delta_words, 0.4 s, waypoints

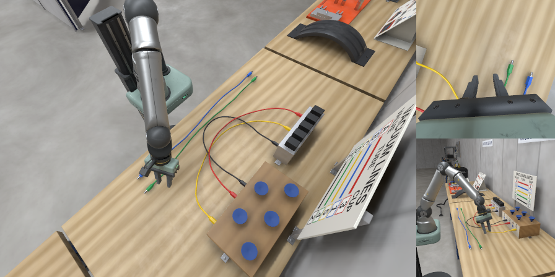R -208 729 241, -11 93 -36, -95 1 31, 34. Base. Camera 822, -5 86 51, 100 6 0

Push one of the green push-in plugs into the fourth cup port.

R left 73 down 22 away 8 cw 19
